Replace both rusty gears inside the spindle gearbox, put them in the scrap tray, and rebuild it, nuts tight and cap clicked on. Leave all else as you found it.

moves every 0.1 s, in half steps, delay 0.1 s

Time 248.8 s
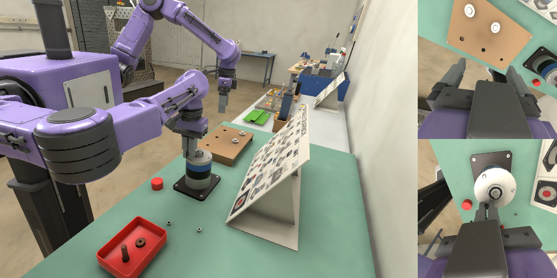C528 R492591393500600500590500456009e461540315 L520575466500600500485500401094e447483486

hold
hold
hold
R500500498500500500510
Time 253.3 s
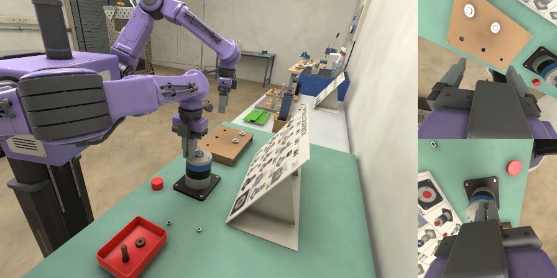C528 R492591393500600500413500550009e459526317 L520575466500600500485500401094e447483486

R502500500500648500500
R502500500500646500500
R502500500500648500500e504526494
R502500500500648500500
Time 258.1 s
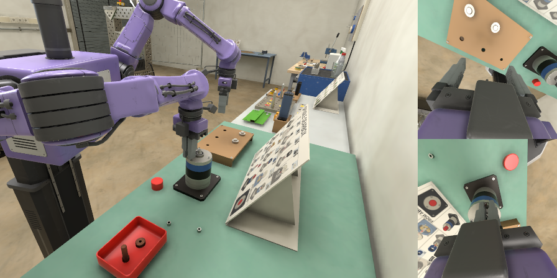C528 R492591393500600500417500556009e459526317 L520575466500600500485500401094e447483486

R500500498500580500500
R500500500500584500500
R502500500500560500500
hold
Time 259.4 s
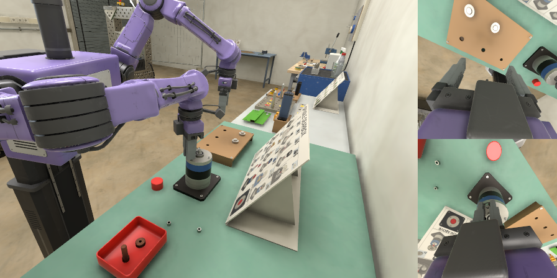C528 R492591393500600500456500590014e459528316 L520575466500600500485500401094e447483486

R493446470500486500500
R483458434500470500500
R478492404500456500508
R474534389500450502500
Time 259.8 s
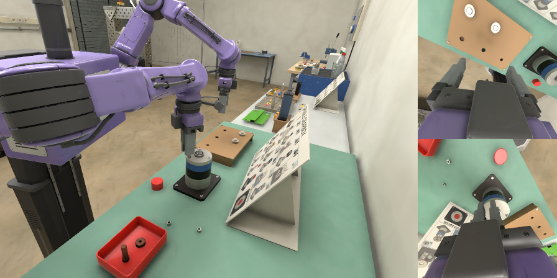C528 R490584386501600500447500584014e456524312 L520575466500600500485500401094e447483486

R476564389500450502500
R476580395498452502500
R476584399498452500500e442544425
R476586401498454500500e439544431
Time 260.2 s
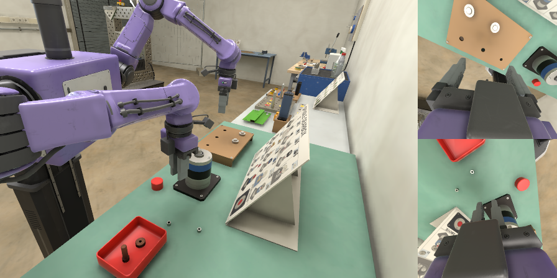C528 R487594368500600500424500565022e446527297 L520575466500600500485500401094e447483486

R478588414500460500500e445540443
R485588436500470500500e465534465
R491578462500482500500
R496562484
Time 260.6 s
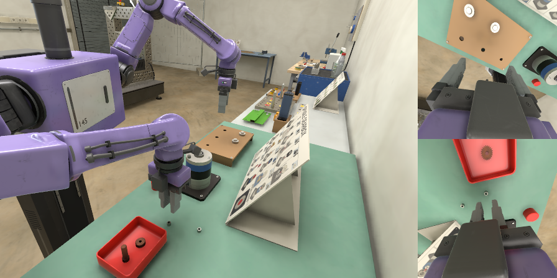C528 R483609354500600501412500547022e437534287 L520575466500600500485500401094e447483486

R498540494
R500522500
hold
hold
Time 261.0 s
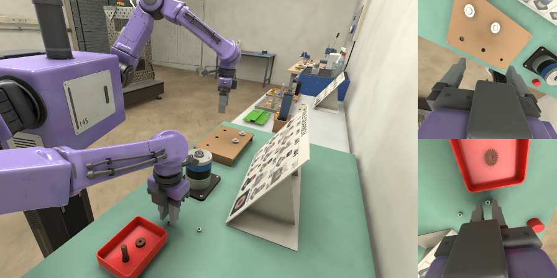C528 R483616353500600500411500545022e437537286 L520575466500600500485500401094e447483486

hold
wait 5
R498516500
R498530498500502500500
R498530498
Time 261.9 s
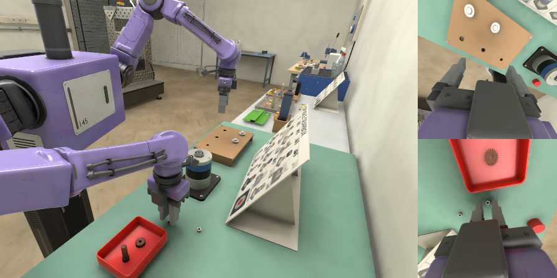C528 R483616353500600500411500545022e437538286 L520575466500600500485500401094e447483486

R500518498
R500506500
hold
hold
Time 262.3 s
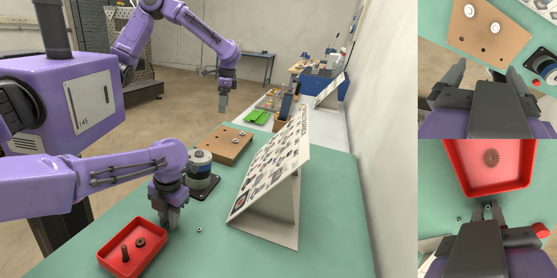C528 R483620352500600500411500546022e438539287 L520575466500600500485500401094e447483486

R500500500500500500478
hold
hold
hold
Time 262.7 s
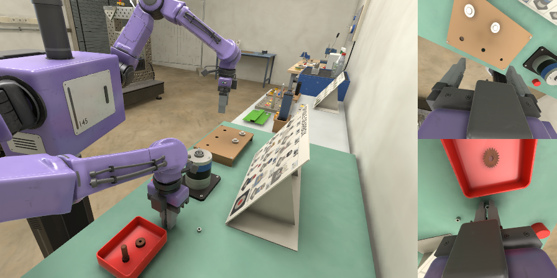C528 R483621353500600500411500546009e438539287 L520575466500600500485500401094e447483486

R500496500
R500478500
R500460500
R500462500
hold
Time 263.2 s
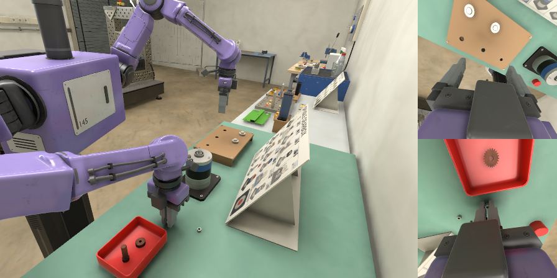C528 R483618352500600500411500546009e437538286 L520575466500600500485500401094e447483486

hold
R500500500
hold
hold
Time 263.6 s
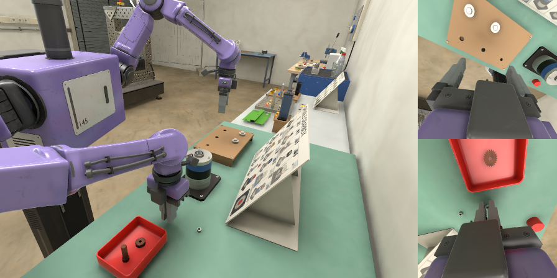C528 R483615353500600500411500546009e437537286 L520575466500600500485500401094e447483486

R500470504500496500500
R504438512500486500500
R511412538500458500500
R519404566498426500500
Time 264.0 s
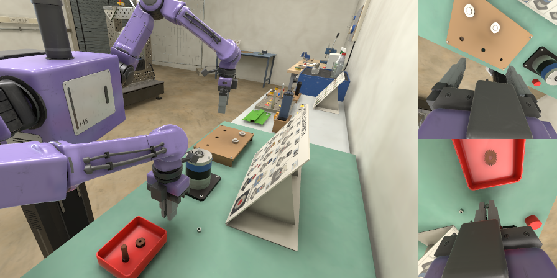C528 R483611353500600500410500544009e436535286 L520575466500600500485500401094e447483486

R526406591498400500500
R530410603500386500500e560448575
R532412607500380502500e556452579
R532416607502378502500
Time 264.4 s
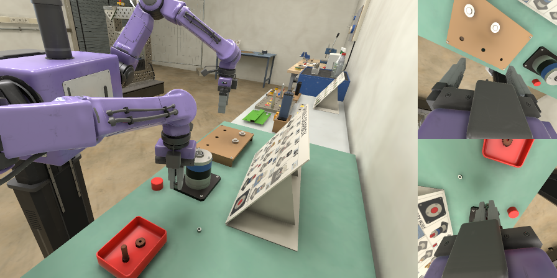C528 R487595366500600499400500494009e444525296 L520575466500600500485500401094e447483486

R532432611502372500500
R534450617502368500500
R534472621500364500500
R536488619500366500500
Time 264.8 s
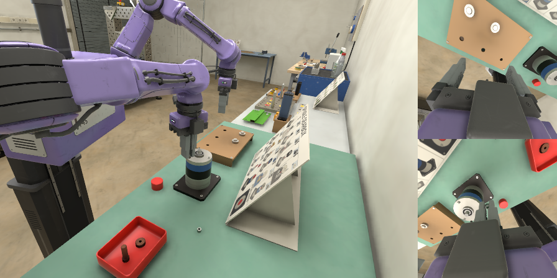C528 R492583385500600500431499428009e453518312 L520575466500600500485500401094e447483486

R532510607502378498500
R526528587502398498500
R517538554502434498500
R508542524
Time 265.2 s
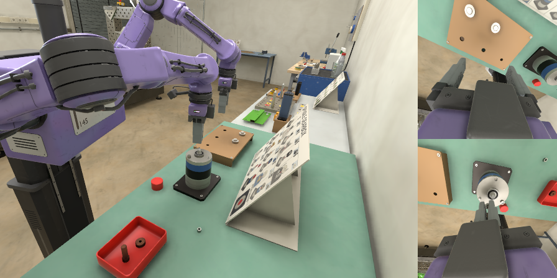C528 R498583404499600499497499400009e460518330 L520575466500600500485500401094e447483486

R504536506
R500528498
R500520498
R500514498
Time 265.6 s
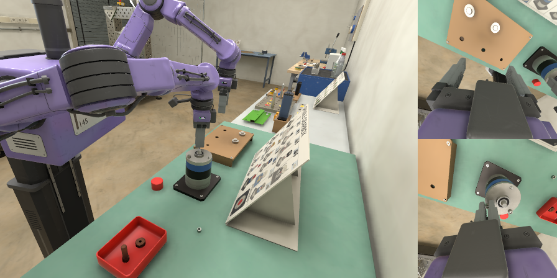C528 R499589407500600500511500401009e462521333 L520575466500600500485500401094e447483486

R500508500
hold
hold
R500502500500548500500
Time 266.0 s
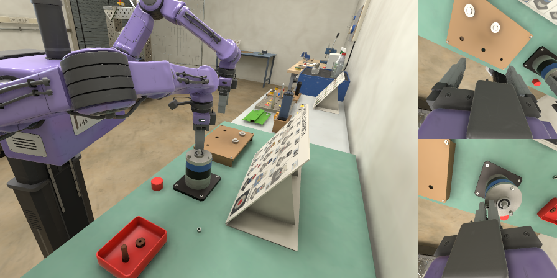C528 R499590407500600500511500401009e462521333 L520575466500600500485500401094e447483486

R500502500500596500500
R500502500500632500500
R500504500500642500500
R500502500500644500500
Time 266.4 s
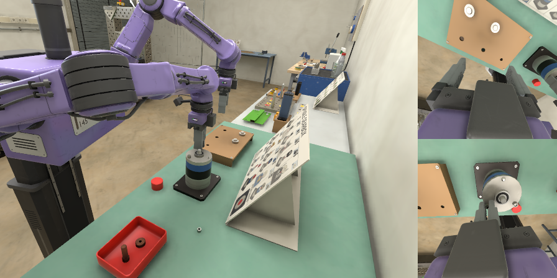C528 R499590407500600500459500409009e462522333 L520575466500600500485500401094e447483486

R500502500500646500500
R500502500500646500500
R500502500500646500500
R500502500500646500500
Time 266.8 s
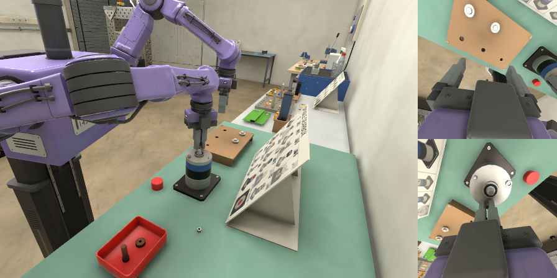C528 R499590407500600500404500471009e463524332 L520575466500600500485500401094e447483486

R500502500500646500500
R500502500500646500500
R500502500500646500500e504520494
R500502500500646500500
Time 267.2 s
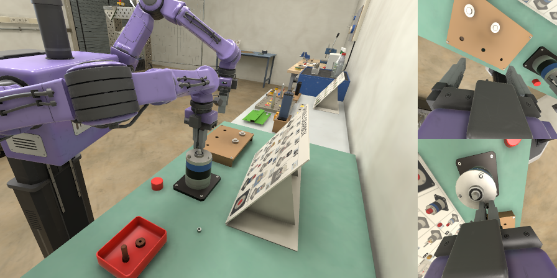C528 R499590407500600500416500554009e463525332 L520575466500600500485500401094e447483486

R500502500500644500500
R500502500500644500500
R500504500500646500500
R500502500500646500500
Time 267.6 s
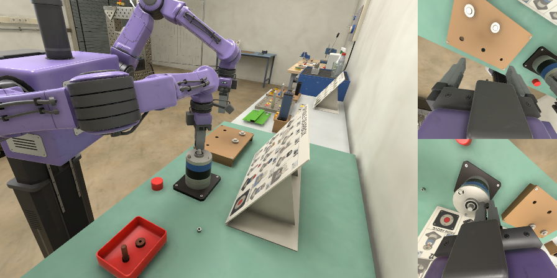C528 R499590407500600500486500599009e464528331 L520575466500600500485500401094e447483486

R500502500500646500500
R500502500500644500500
R500502500500644500500
R500502500500644500500
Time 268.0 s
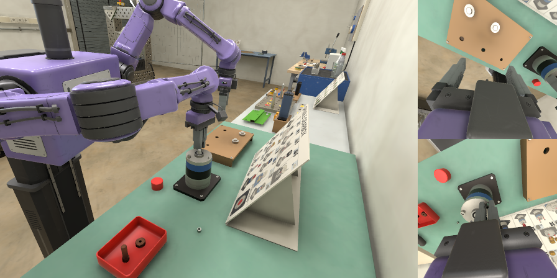C528 R499590407500600500566500576009e464531331 L520575466500600500485500401094e447483486

R500504500500646500500
R500502500500646500500
R500502500502638500500
R500502500502598500500
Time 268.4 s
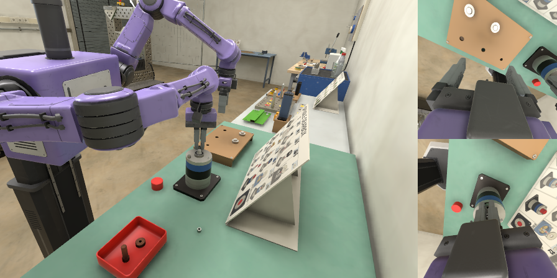C528 R499590407500600499600500500009e465535330 L520575466500600500485500401094e447483486

hold
hold
R500502500500504500500
hold
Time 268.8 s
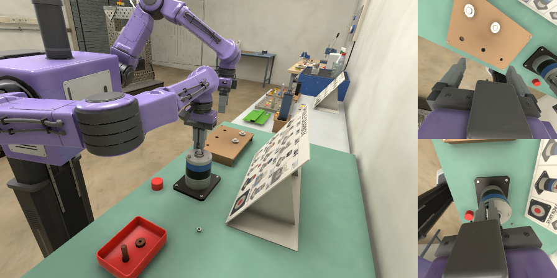C528 R499590407500600500595500468009e465537330 L520575466500600500485500401094e447483486

hold
hold
R500502500500498500510
R500502500500498500506
hold
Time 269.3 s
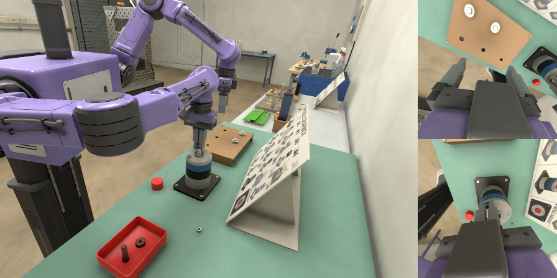C528 R499590407500600500595500467019e465537330 L520575466500600500485500401094e447483486

hold
R500496500500480500500
R500492500500442500500
R500490500500404500500
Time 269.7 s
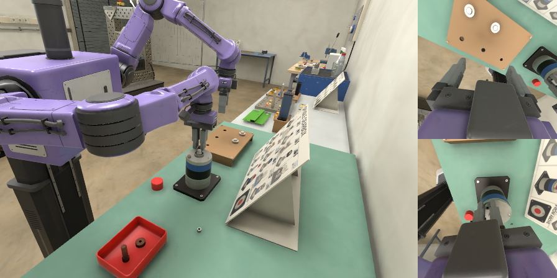C528 R499591407500600500595500470015e465537330 L520575466500600500485500401094e447483486

R500492500500378500500
R500496500500366500500
R500498500500362500500
R500498500500360500500
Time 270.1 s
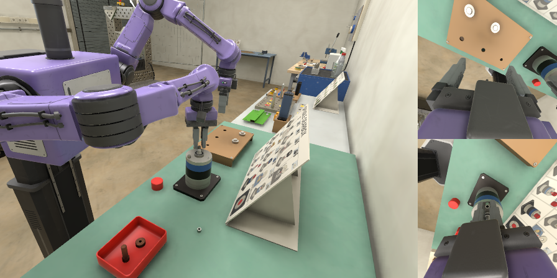C528 R499589407500600500594500533015e465533330 L520575466500600500485500401094e447483486

R500500500500360500500
R500500500500360500500
R500500500500360500500
R500498500500360500500
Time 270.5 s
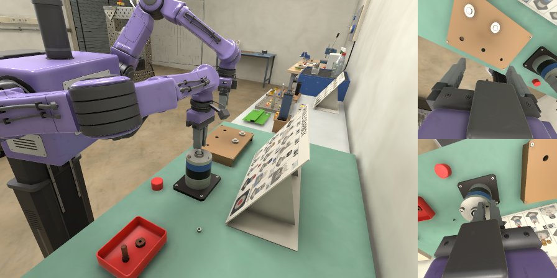C528 R499589407500600500540500592015e464530331 L520575466500600500485500401094e447483486

R500500498500360500500
R500500498500360500500
R500500500500360500500
R500498500500360500500
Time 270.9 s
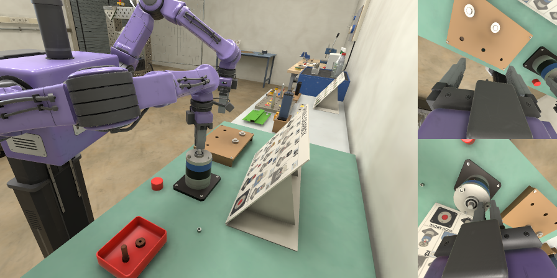C528 R499589407500600500459500591015e464527331 L520575466500600500485500401094e447483486

R500498500500360500500
R500500500500358500500
R498500500500358500500
R498500500500360500500
